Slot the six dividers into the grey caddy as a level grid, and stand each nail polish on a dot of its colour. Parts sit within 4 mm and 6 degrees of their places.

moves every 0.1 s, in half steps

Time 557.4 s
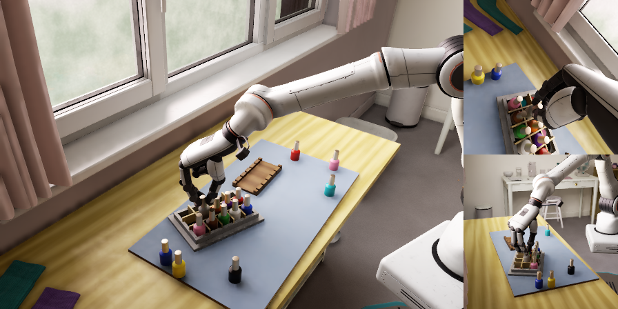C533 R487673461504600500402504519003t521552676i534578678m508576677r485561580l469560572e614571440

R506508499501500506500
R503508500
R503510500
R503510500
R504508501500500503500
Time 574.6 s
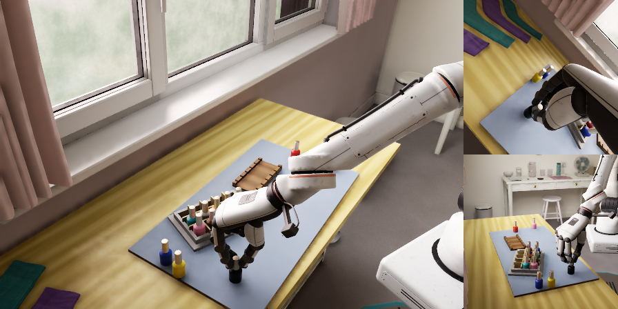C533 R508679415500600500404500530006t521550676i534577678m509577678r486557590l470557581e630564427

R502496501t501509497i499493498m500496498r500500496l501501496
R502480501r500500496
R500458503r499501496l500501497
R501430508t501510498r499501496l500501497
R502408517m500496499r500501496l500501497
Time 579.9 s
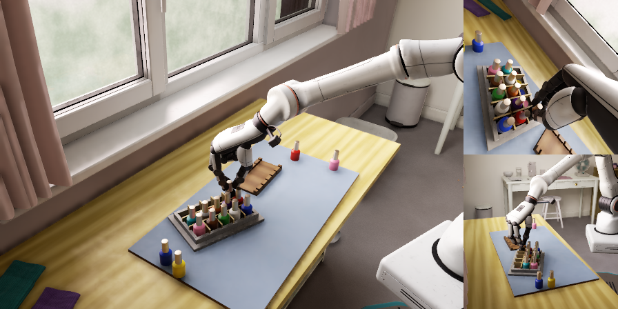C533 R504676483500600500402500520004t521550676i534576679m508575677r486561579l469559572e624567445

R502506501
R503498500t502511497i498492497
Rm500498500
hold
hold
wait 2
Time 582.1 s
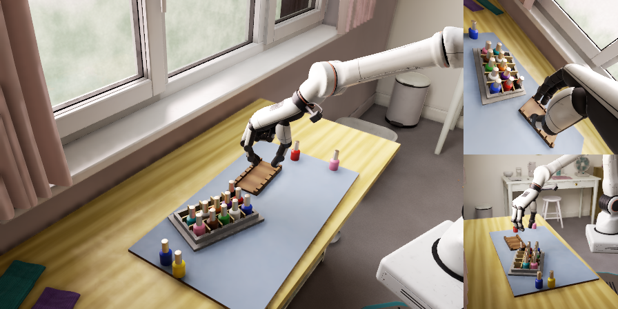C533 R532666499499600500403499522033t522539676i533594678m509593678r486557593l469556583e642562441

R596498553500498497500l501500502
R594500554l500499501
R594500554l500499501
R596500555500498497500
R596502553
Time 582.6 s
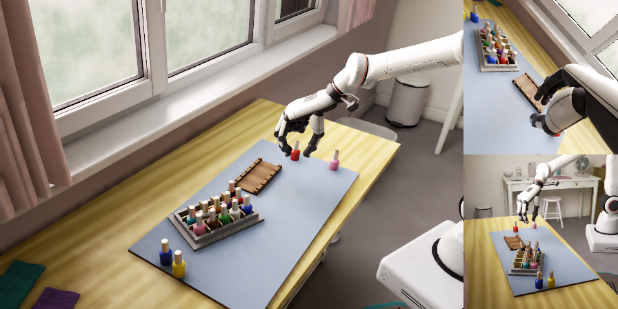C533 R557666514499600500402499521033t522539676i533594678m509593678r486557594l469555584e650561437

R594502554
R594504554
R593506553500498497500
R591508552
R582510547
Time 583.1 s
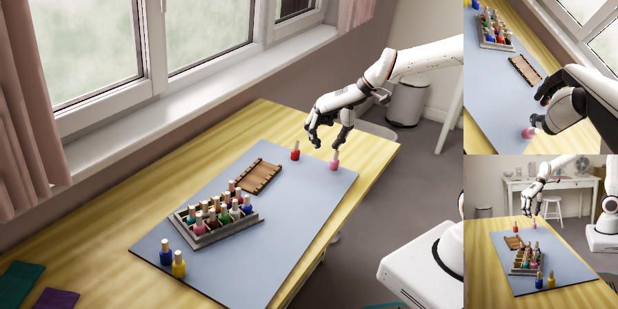C533 R582667527499600500402499520033t521539676i533594678m509593678r486557594l469555584e652561438

R568514539
R547516528
R530516517
R512510507
R504504501
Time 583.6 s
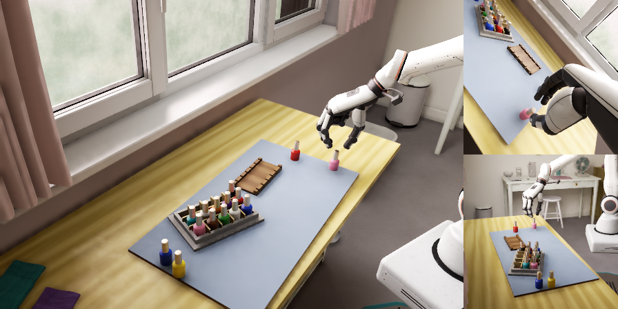C533 R591670533500600500402500520033t521539676i533594678m509593678r486557594l469555584e652561442

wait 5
R500500500
hold
hold
hold
R501512498t500504500i500497500m500496500
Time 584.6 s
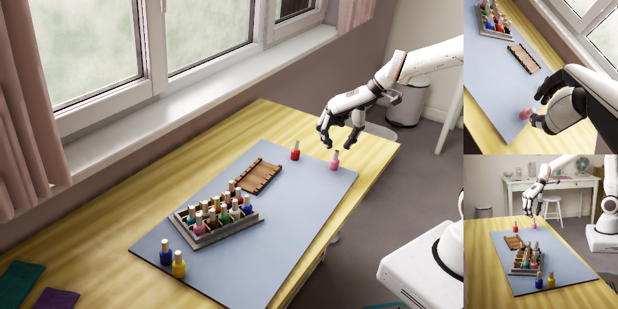C533 R591671533501600500402501520033t521539676i533594678m509593678r486557594l469555584e652561442

R501528498
R501536498502498501500t500504500i500497500m500496500
R500530500t500503500i500497500m500496500
R502520501t500503500i500497500m500496500
R501510498t500503500i500496500m500495500
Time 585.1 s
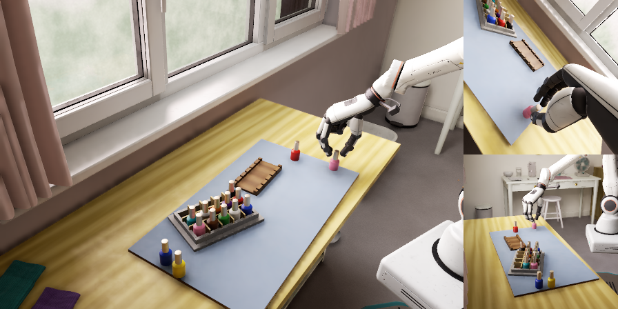C533 R591678533500600500402500519022t522545676i533589678m509587678r486557594l469555584e651561446

R501504498t500503500i500496500m500495500
Rt499503500i500496500m500495500
Rt499504500i500496500m500495500
Ri500496500m500495500
Rt500504500i500496500m500495500
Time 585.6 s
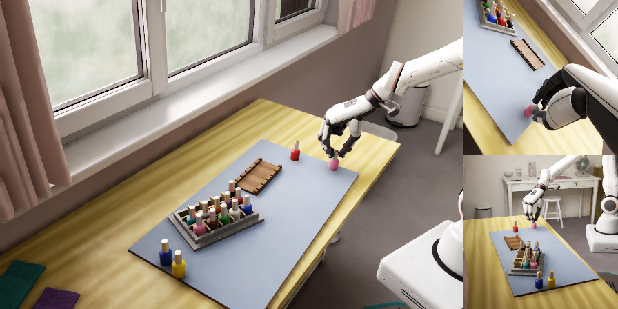C533 R591679533500600501402500519010t521550676i533582678m509579678r486557594l469555584e651561446

Rt500501500i500496500m500495500
Rt500499500i500496500m499500500
Rt501505499i500499500m499498499
Rt501512497i499498499m499497498r500500496l501501497
Rm500496498l501501496
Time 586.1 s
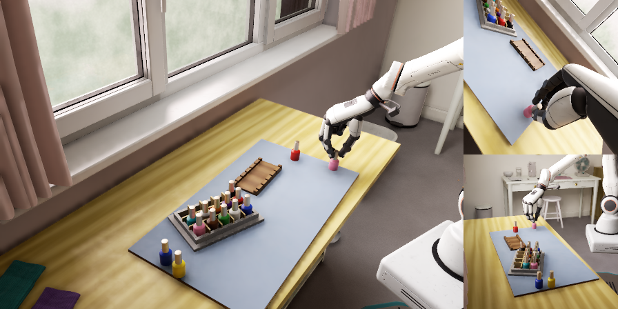C533 R591679533500600501402500519006t521552676i534581678m508576678r486557593l470556584e651561446

Rt501508497i499496498r500500496
Rt500508498i499493498m500495499r500500496l501501496
Rr500500496
Rm500496498r500501496l501501497
Ri499495498m500497498r500501496l500501497
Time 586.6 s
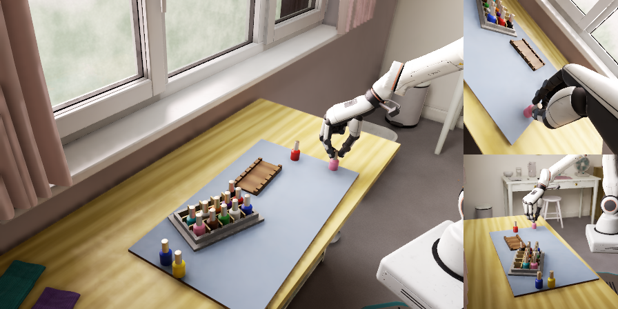C533 R591679533500600501402500519004t521552677i534580678m509575678r486558586l470557577e651561446

hold
Rr499501496l500501497
R500496500
R500482500r499501497l500501497
R501462498
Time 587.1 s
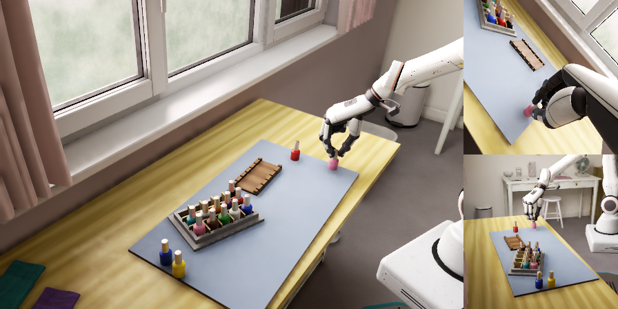C533 R591678533500600501402500519004t521552677i534580678m509575678r486559581l469559573e651561445

R500434497r500502498
R500412497t501510497i498494498
R495400496t501511496m500496498r500502499
R489400492498500499500t501513496i498493498
R466422479500500497500i499492497m500495498
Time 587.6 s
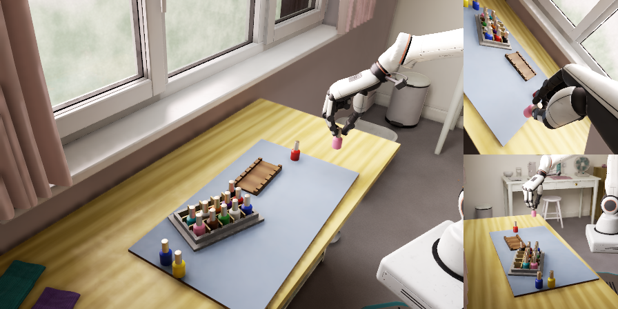C533 R589655532500600501402500519004t522553676i533581678m509575678r486561579l469559572e654560435

R441450465
R421478452501500496500
R411492448
R407500444502500497500
R408500445
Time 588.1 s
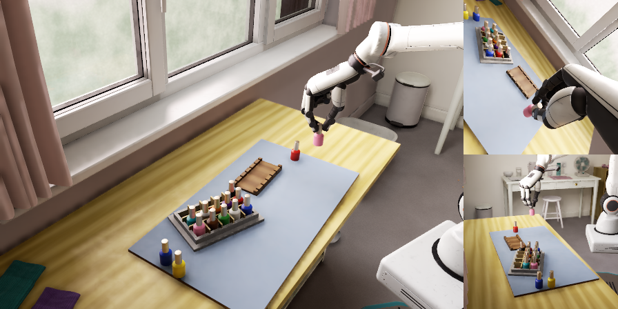C533 R568649520505600502402504520004t522553676i534580678m509575678r486561579l469559572e655560432

R408500445503500500500
R410500447503500500500
R407498444503500500500
R407498444503500500500
R408500445503498500500
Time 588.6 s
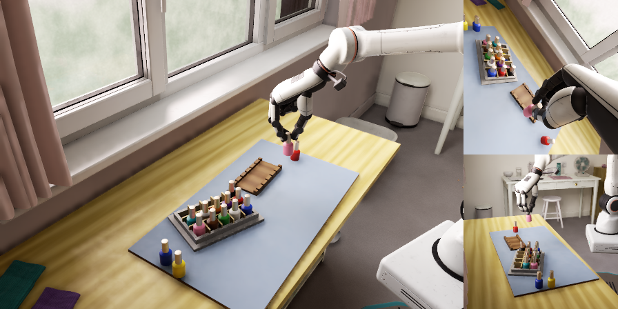C533 R543649505508600505402507520004t522553676i534580678m509575678r486561579l469559572e650561436

R410500447501498498500
R408498445501500498500
R408498445503500500500t501510497i498493498m499496498
R408498445503500500500t501512497
R407500447503500500500t501513496i498492497m499495497
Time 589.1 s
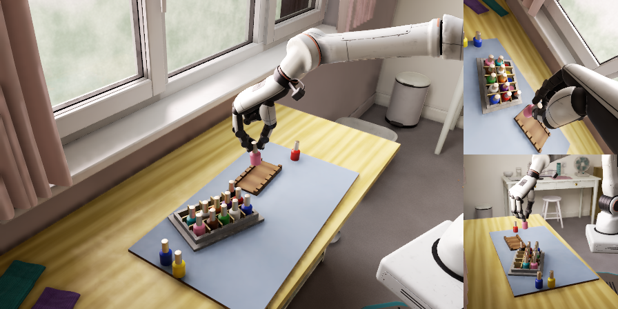C533 R518649491512599507402510520004t522553676i534581678m509575678r486561579l469559572e637563441

R407500447503500500500m500495498
R413504449503500500500t501512496m500496498
R431528458
R452558471500498500500
R475574486
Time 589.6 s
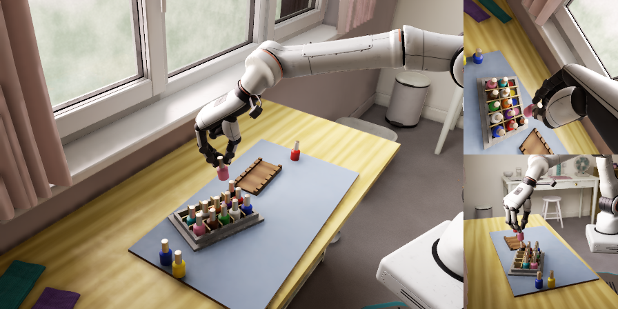C533 R497655478514599509403512520003t522554676i534581678m509574677r486561579l469559572e619568442

R492570497500500503500
R502556501
R504536501
R504516501
Rt501509497m500498499
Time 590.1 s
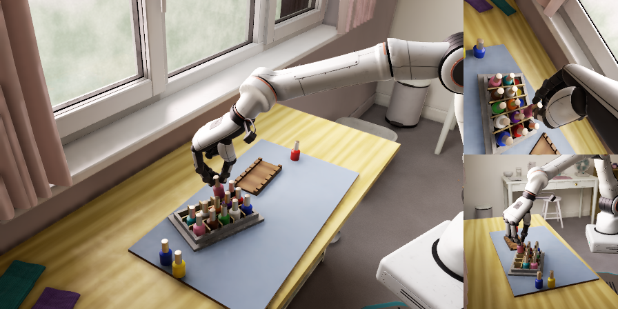C533 R495668478513599509403511519003t522554676i534581678m509574677r486561579l469559572e616570443

Rt500507498i498492498m500499500
hold
hold
hold
hold
R504498501
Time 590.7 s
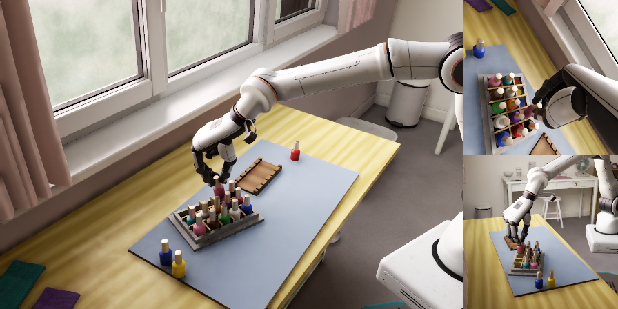C533 R495668478513599509403511520003t521553676i534581678m509574677r486561579l469559572e616570443

hold
hold
hold
R503498500
R504504501
R504508501
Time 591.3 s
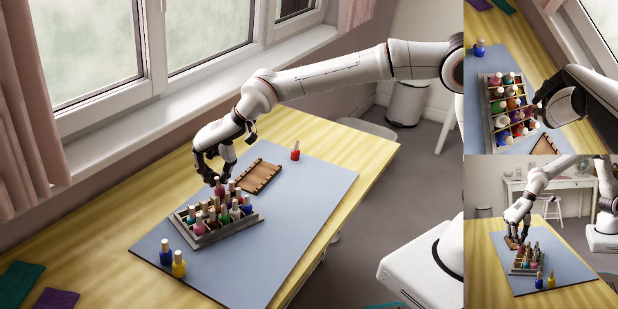C533 R496669478513599509403511520003t521553676i534581678m509574677r486561579l469559572e616570443

R500506500499500502500
R498502499
R503502500496500505500
R509504502493500510500i498492497m501500500
R513504502493500512500
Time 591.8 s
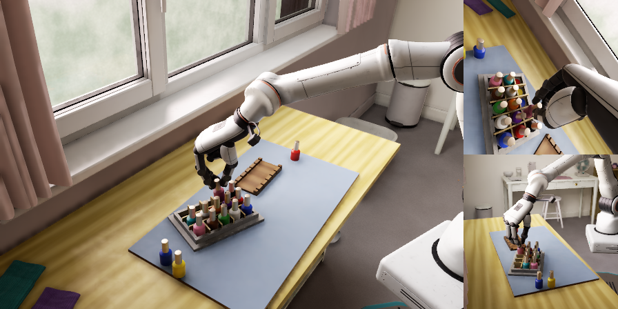C533 R496671478509599506402507519003t521553676i534580678m509574677r486561579l469559572e617569444

R514504501494500511500t501510497m500499500
R512504501494500508500t501508497m499500500
R510506503495500506500
R508508503495500506500
R506510502
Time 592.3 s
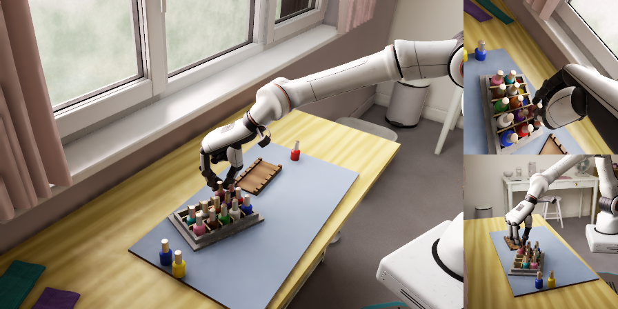C533 R498674479502600501402501519003t521553676i534580678m508574677r486561579l469559572e621568444

R503510502
R503510500
R503508500
R502508501499500502500
R502506501
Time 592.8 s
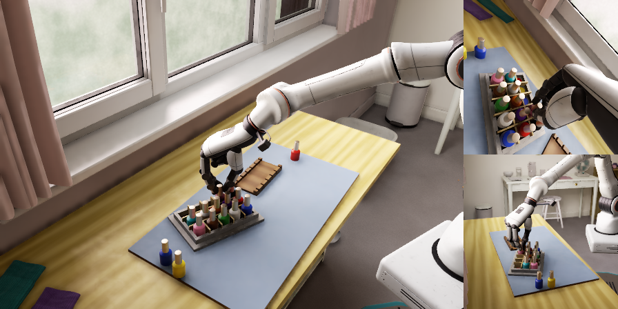C533 R498677479501600500402501519003t521553676i534580678m508574677r486561579l469559572e620568445

hold
Rt502509498m501500500
R503500500t502510497i498492497
Rt502512497i498491497m500499500
R503500500502502501500t501507498i499495498
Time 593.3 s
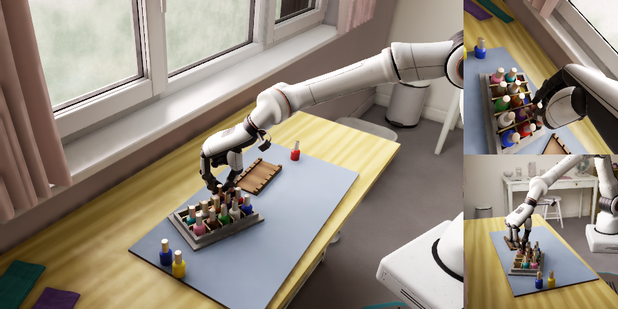C533 R498677479501600500402501519003t521553676i534580678m509574677r486561579l469559572e620568445

R503500500502504501500t500501500i500499500m499500500
R503500500500504500500t500499500i500501500m500501500
R502500501500506500500t500498500i500502500m500502500
Rt500498500i500502500m500503500
R501496498500502500500t500497500i500502500m500504500
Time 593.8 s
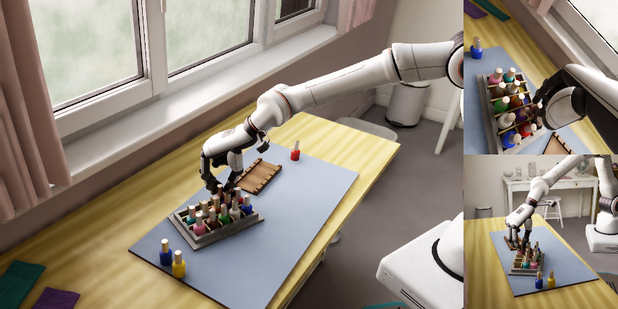C533 R498677479501600501403501523008t521550676i534583678m508576677r486561579l469559572e620568444

R501486498t500492500i499507500m500512501r500499502l500499502
R503472500t500488500i499511500m501516501r500497509l501497507
R496460489m501513500r500499507l500498505
R483458467t500496500r500499504l501498508
R468464443500498500500i500501500m500503500r500500503
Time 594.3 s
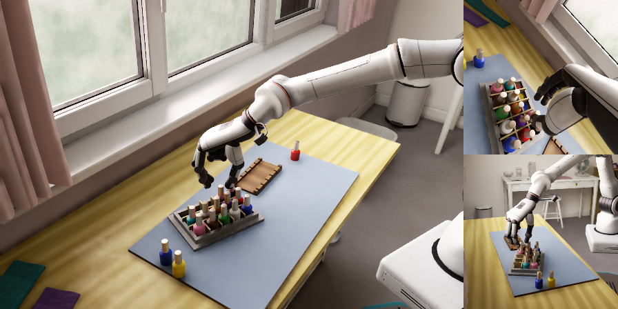C533 R495669474501600501403501523034t521538676i533594678m509593677r486559587l469556580e622567443

R458476426l501499506
R451488415500498500500r500500503l500500503
R450496414r500500503
R448496413499498502500r500500503
R449498411499496502500l501500500
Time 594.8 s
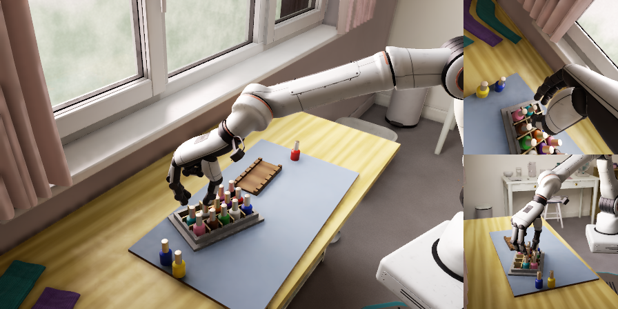C533 R481667451501600501402501521034t521539676i534594678m509594678r486558592l469556584e614570438

R451500413r500499502
R451502413
R453504419499498502500
R459508431
R470512447
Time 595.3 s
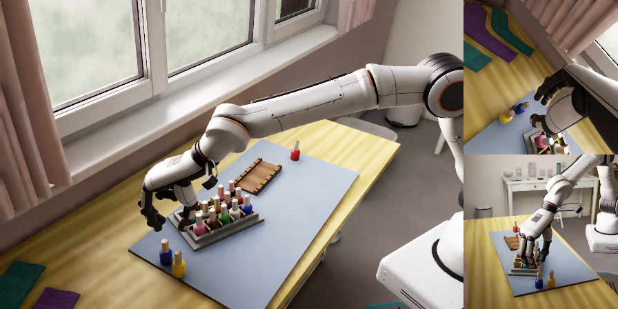C533 R468669430501600501402501520034t521539676i534594678m509594678r486557593l470556584e603577431

R483514467
R492510484
R498504493
R501500498499498502500
hold
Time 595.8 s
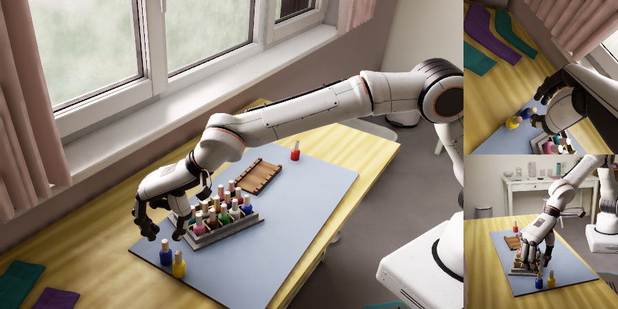C533 R466671427501600500402501519034t521539676i534594678m509594678r486557593l470556584e600579430

hold
R502510501t500505500i500494500m500495500
R503526502500500503500
R503534502i500494500m500495500
R502530501t500504500i500494499m500495500
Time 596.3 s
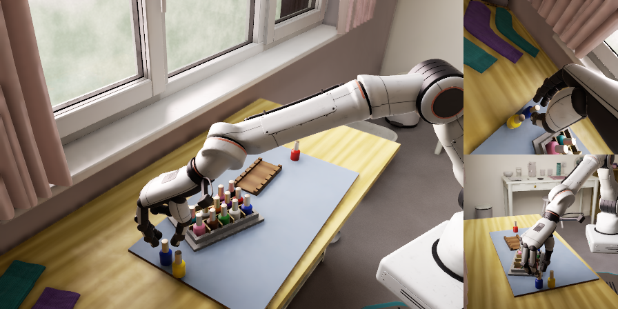C533 R466677427500600500402500519023t521544676i534587678m509589678r486557593l470556584e600580430

R502520501t500504500i500494500m500495500
R503510500t500504500i500494500m500495500
Rt500504500i500495500m500495500
R503498500t500504500i500494500m500495500
Rt500504500i500494500m500495500
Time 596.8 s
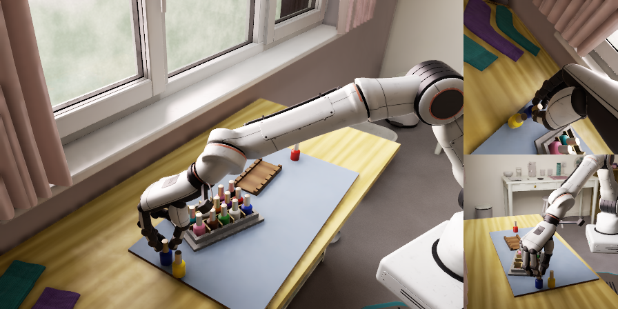C533 R466679427499600500402499519009t521549677i534579679m509580678r486557593l470556584e599580430

R502498501t500499500i500499500m500495500
Rt500499500m500495500
Rt500503500i499496499m500500499
Rt501509498i499494499m500499499r500500499l500500499
Rt501513497i499492498m500498498r500500496l501500496
